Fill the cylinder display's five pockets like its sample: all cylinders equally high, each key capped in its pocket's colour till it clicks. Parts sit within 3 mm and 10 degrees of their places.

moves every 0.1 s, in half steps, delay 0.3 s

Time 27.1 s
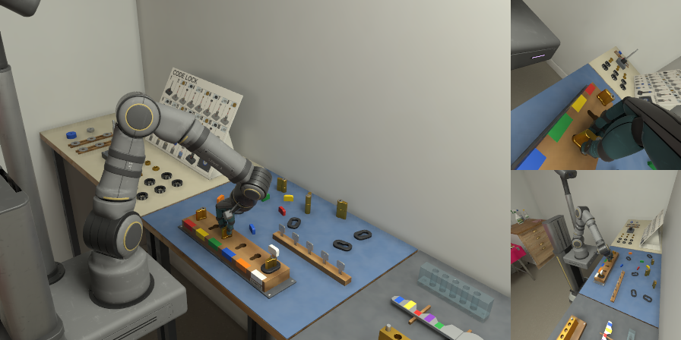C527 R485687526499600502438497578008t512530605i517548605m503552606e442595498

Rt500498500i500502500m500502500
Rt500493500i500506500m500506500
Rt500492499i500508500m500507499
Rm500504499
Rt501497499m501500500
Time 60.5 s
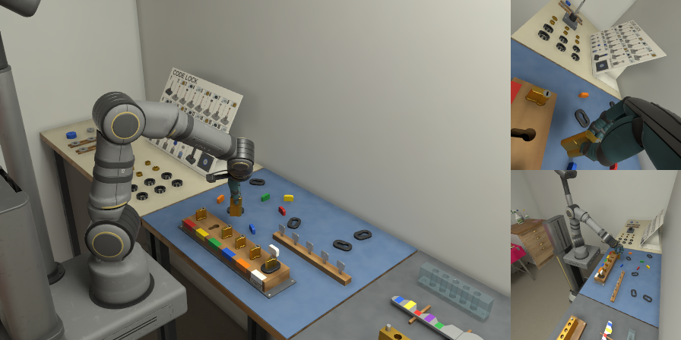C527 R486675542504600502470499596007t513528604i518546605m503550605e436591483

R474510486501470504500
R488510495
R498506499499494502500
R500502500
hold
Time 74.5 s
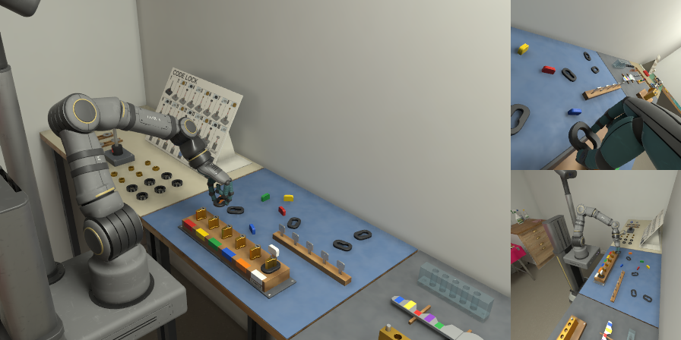C527 R478678544500600501581501442017t513518604i513559605m505538553e404601506

R498506490498508500500
R501500498
hold
hold
hold
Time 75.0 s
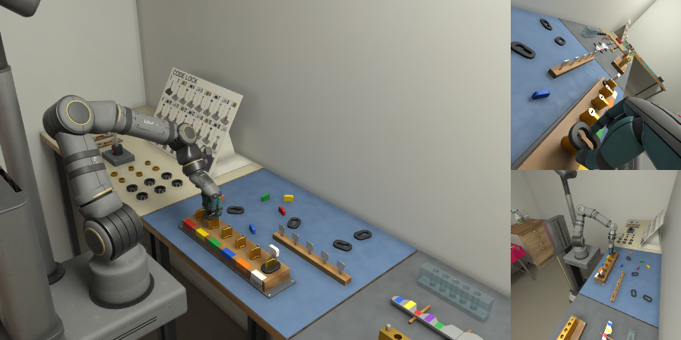C527 R475681536500600501566500425017t513518604i513559605m505538553e402602506

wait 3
R504502499500500498500
R504506499497500497500
R504510499495500495500
R502512500
R502510500
hold
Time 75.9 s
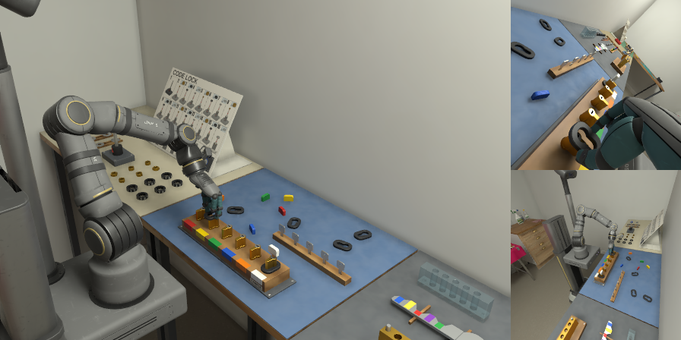C527 R475681536502600499566498425017t513518604i513559605m505538553e401603508

hold
R500502500
hold
R502502501
R504504501
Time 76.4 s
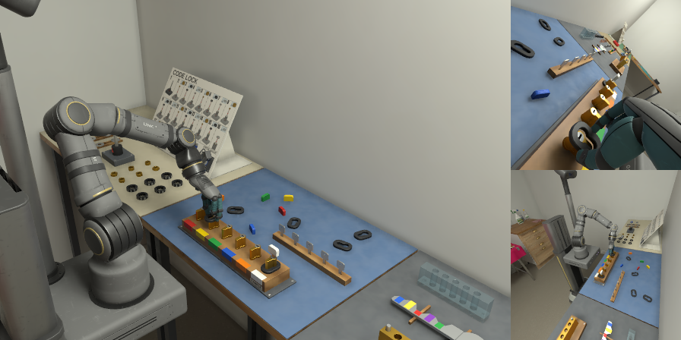C527 R475683536503600498566496425017t513518604i513559605m505538553e401603509

R504510499
R502514500
R502498500
hold
hold
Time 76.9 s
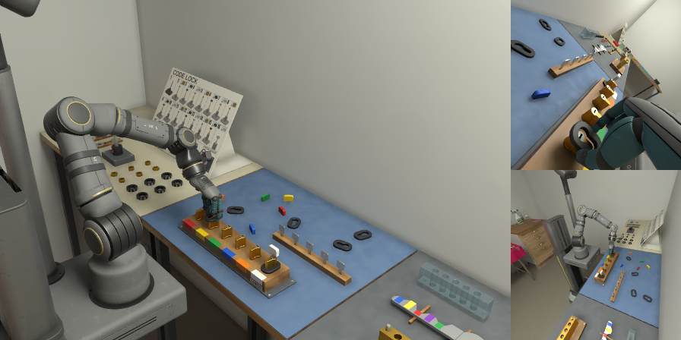C527 R476683536503600498566496425017t513518604i512559605m505538553e401604509

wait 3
R502502500
R502506500
R502510500
R502512500
R502514500
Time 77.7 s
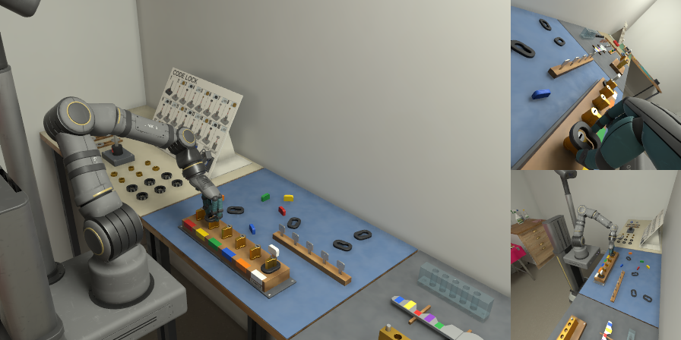C527 R476683536503600498566496425018t513518604i513559605m505538553e401604509

R502514500
R501512498
R501512498
R502512500
R502512500
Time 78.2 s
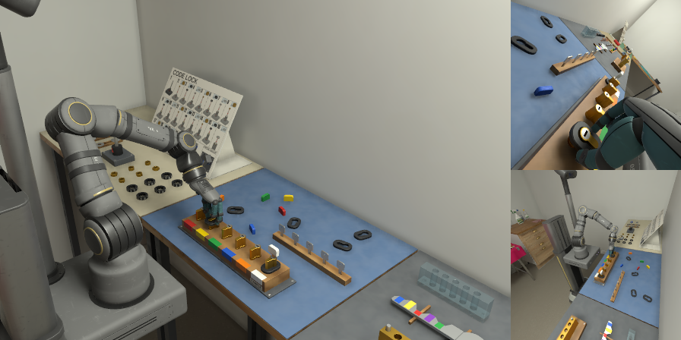C527 R476686536503600498566497425018t513518604i513559605m505538553e401605511

R502512500
R501512498
R502512500
hold
R502502500
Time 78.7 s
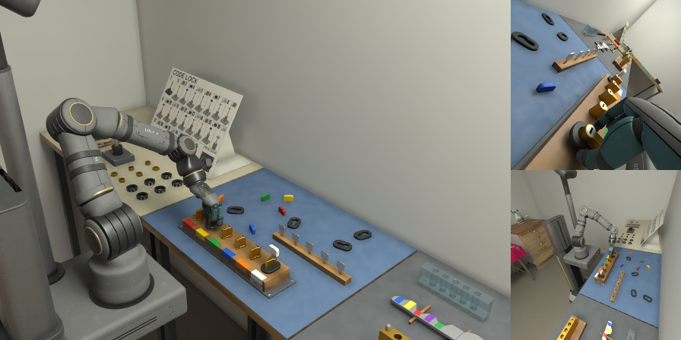C527 R475689536503600498566496425018t513518604i513559605m505538553e401605512

R502500500
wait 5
Rt501512497i502488497
Rt500501500i500499500
Rt500499500i500501500
Rt500499500i500501500
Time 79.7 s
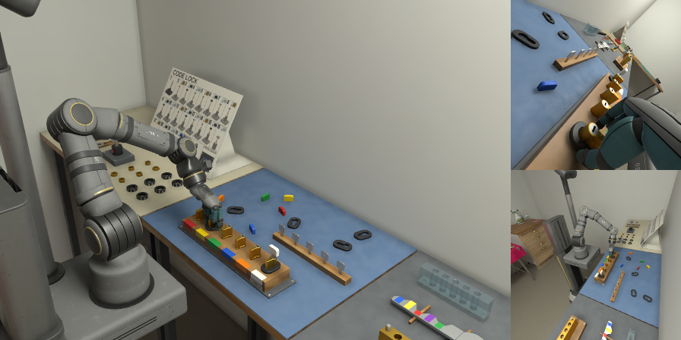C527 R475690536503600498566497425018t513518604i513559605m505538553e401606513

Rt500498500i500501500
Rt500497500i500502500
Rt500496500i500503500
Rt500496500
Rt500496500
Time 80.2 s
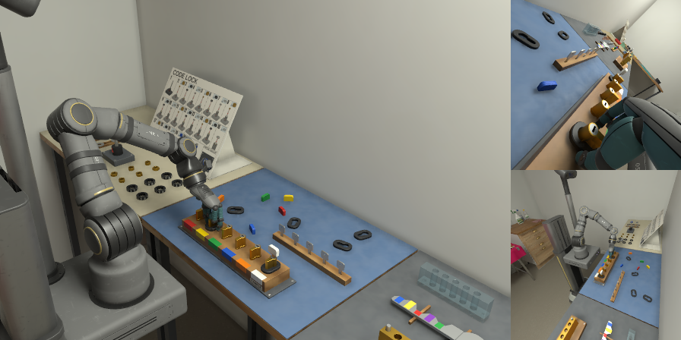C527 R475690536503600498566497425022t513516604i513562606m505538553e401606513

hold
R502494500
R502480500
R502466500t500501500m500499502
R502456500t500502500m500499506
R506456500m500498506
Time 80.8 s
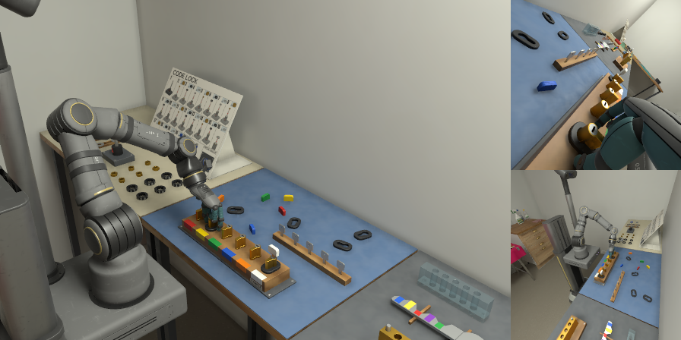C527 R475689536503600498566497425027t512512604i513564606m505538553e401606513

R517462504500496500500t500502500m500499506
R540472511500492500500m500500504
R569486520500484500500m500501503
R596498527500478502500
R614510533502472501500
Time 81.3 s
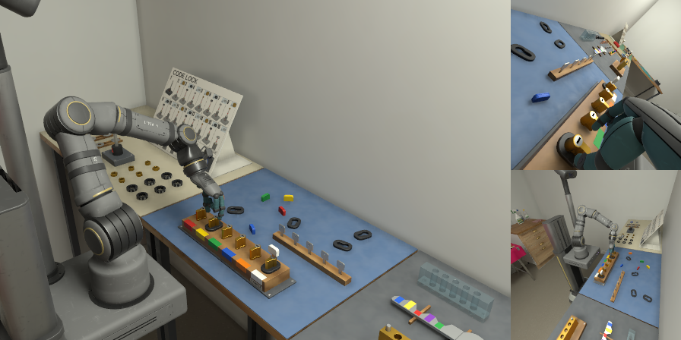C527 R477680537503600498567497426024t513514604i513564606m505536560e402603508

R622520535502470501500
R625528537502470501500
R625532538502470501500
R625534538502470501500
R618536536502470500500
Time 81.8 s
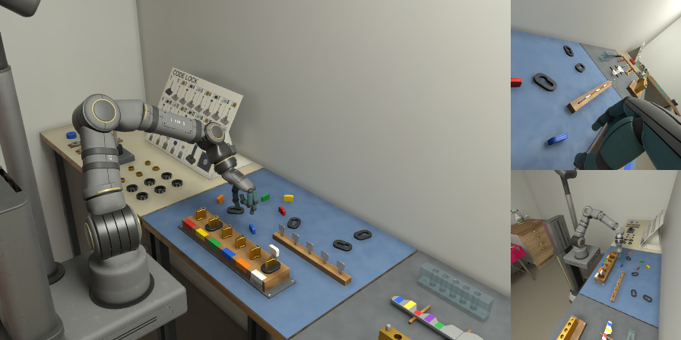C527 R503682545501600499581498441024t513514604i513564606m505537562e417606520

R605536531502474500500
R584534524502480500500
R558530516502486501500
R535522510502490500500
hold
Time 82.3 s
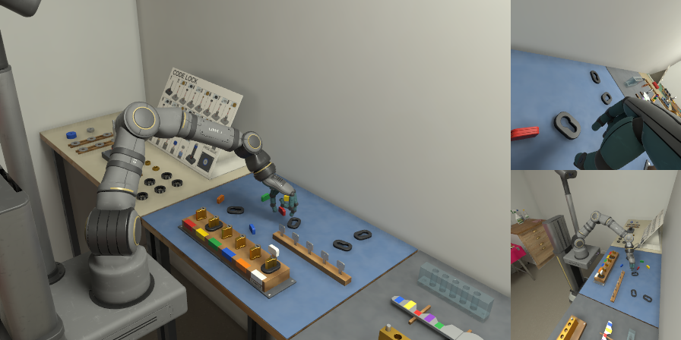C527 R526689552500600499591499458024t513514604i513564606m505537562e434613528

R505504503502498500500
hold
hold
hold
hold
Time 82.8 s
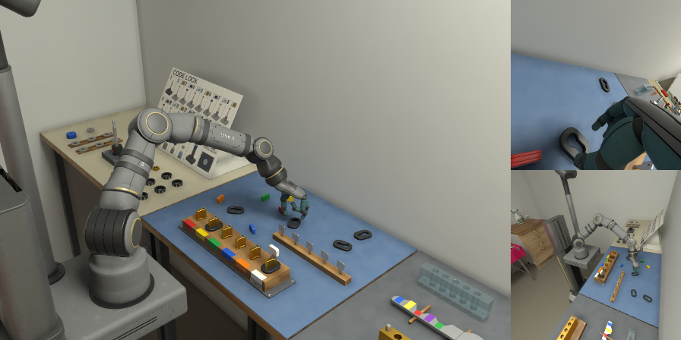C527 R532693554500600500593500463024t513514604i513564606m505537562e441617529

hold
hold
R500498498
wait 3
R501510498t500498500i500502500
R501520498i500503500
R501528498t500498500
R502530500
R502526500t500499500
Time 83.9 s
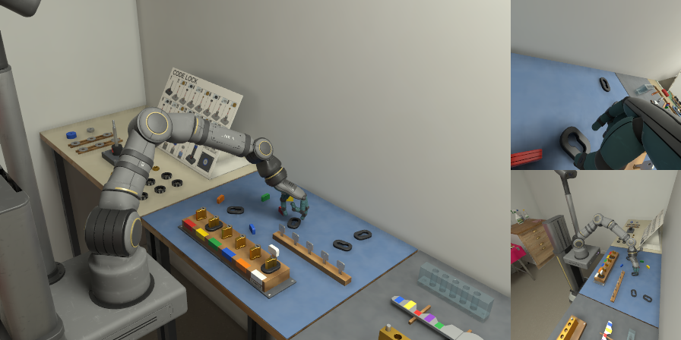C527 R532694554500600500593500463026t513513604i513566606m505537562e441617530

R502518500
hold
hold
Rt500503500i500497500
Rt500505500i500495500
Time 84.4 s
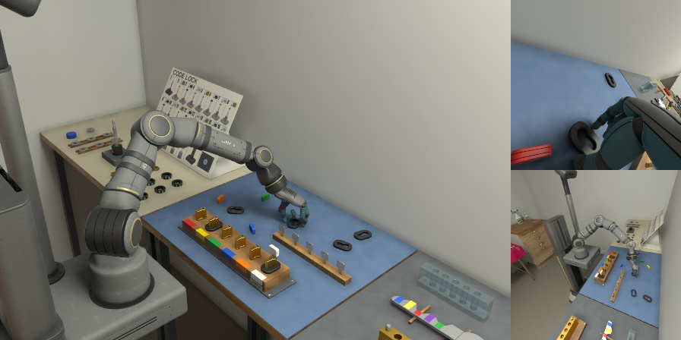C527 R532699554500600500593500463027t512512604i512567605m505537562e442619531

hold
Rt500505500i500495500
Rt500504500i500494500
Rt500504500i500494500
Rt500504500i500493500
Rt500502499i501495499
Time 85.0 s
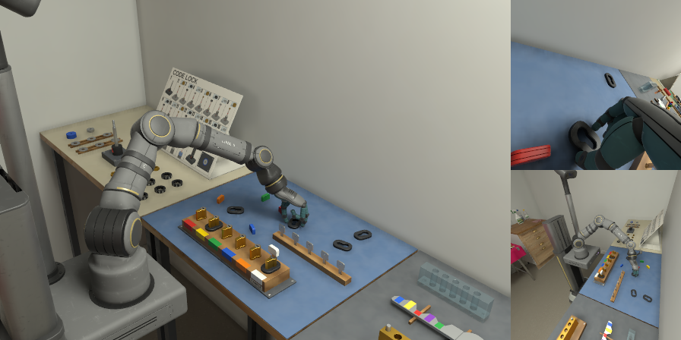C527 R532699554500600500593500463021t513517605i512564606m505537562e442620531

Rt501510498i502487497m500500499
Rt501517495i503480494m500500497
R498500500t502520494i503479494
R500482500t502521494m500500497
R497460497m500500497
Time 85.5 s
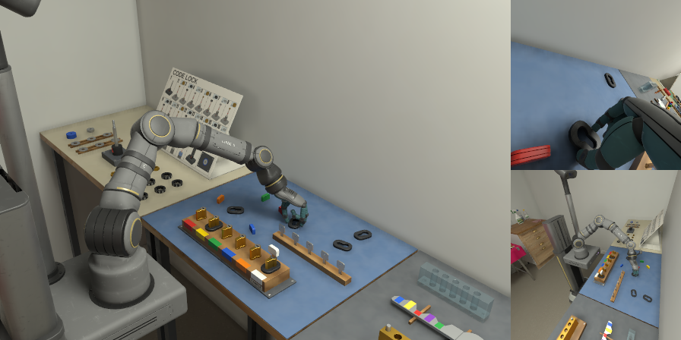C527 R532699553500600500593500463018t513519604i513561605m505537561e442620531

R491436488500502500500
R477424475500508500500t502520494m500500497
R455422452500516500500
R432428426500526500500
R413444409500532500500m500500498
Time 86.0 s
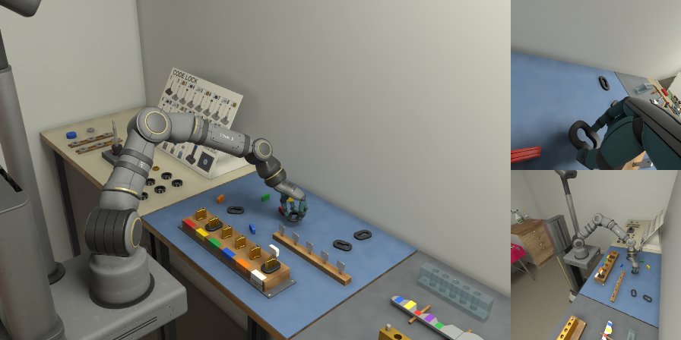C527 R531691552500600500593500462017t513519604i513560605m505537557e440616529

R404460398499536502500
R401478393499538502500e424458437
R401492393499538502500
R410506403498534500500
R424512418498530500500
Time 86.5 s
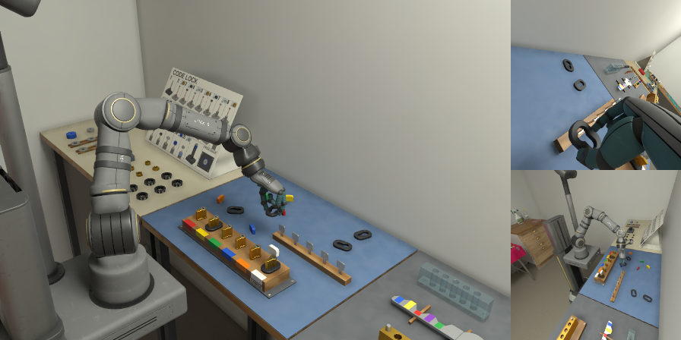C527 R514678535500600501582500443016t513520604i513560605m505537554e426603518

R446516441498522500500
R465516461498514500500
R482512480
hold
hold
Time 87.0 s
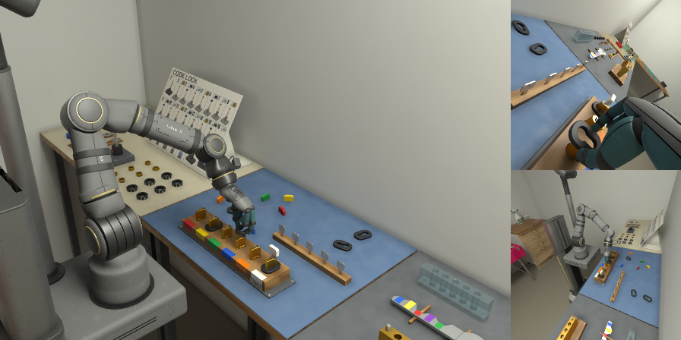C527 R495680515501600501567500425016t513520604i513560605m505537554e410599506

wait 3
R502502500500502500500
R500506500500504498500
R498508500499504496500
R498510500
R500508500
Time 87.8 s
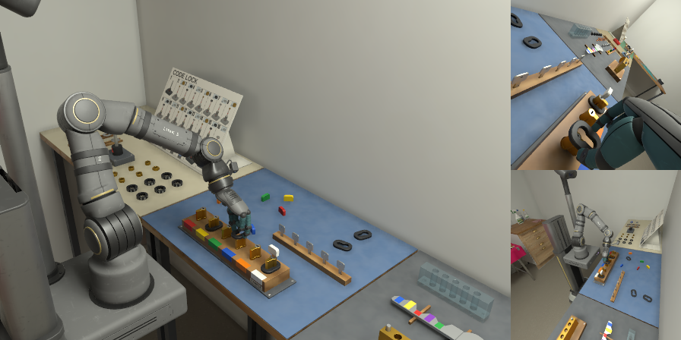C527 R494681514501600500566500425016t513520604i513560605m505537554e409599506

R501506498
hold
R500502500
hold
R502500501
